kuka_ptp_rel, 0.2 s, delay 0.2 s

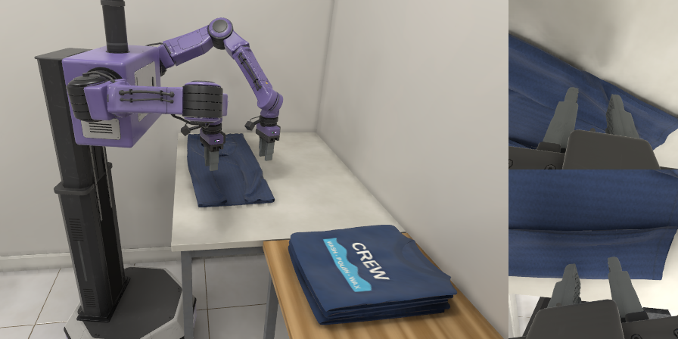R joints 97 16 72 116 -67 -86 94, 331 20 97, 0 0 -100, 51 -86 0, 33. L joints 119 19 37 94 -41 -60 95, 521 136 97, -1 0 -100, 50 -86 0, 34. Torso joints 770. Base. Camera 494 -1115 638, -1 90 -44, 100 4 6

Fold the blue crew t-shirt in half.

R: PTP_REL {A1 0.02, A2 -0.17, A3 0.00, A4 -0.12, A5 0.07, A6 -0.03, A7 0.05}
L: PTP_REL {A1 0.02, A2 0.13, A3 -0.03, A4 0.07, A5 -0.05, A6 0.05, A7 -0.07}
SET_base({forward 0.0, left 0.0, turn_left -5.76})
